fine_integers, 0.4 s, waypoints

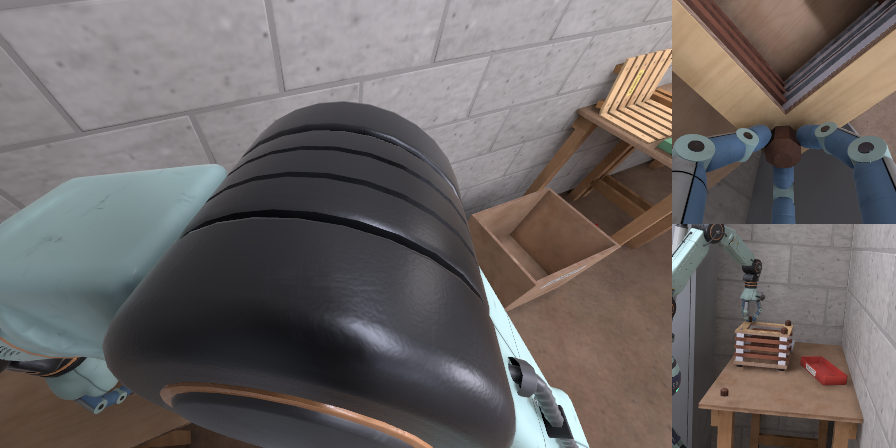R 191 486 186, 0 1 -100, -89 -45 0, 24, tips 0 -21 146, 17 10 146, -17 9 146. Base. Head -13 53. Camera 47 194 681, 59 -13 -80, -22 -98 0
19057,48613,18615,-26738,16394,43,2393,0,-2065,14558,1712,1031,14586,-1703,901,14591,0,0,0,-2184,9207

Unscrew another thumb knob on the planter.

19173,48606,18818,-26495,16733,62,3092,0,-2511,14547,2125,1248,14584,-2115,1124,14598,-10,-14,1,-2187,9203
